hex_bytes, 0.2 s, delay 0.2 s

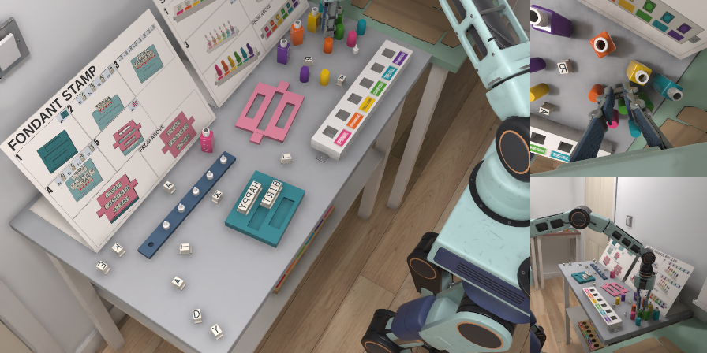R 159 1113 1172, 0 100 1, -15 -1 99, 18. Base. Camera 1156, 0 84 54, 100 0 0

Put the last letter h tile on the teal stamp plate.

8027F1699800800800E96800800800
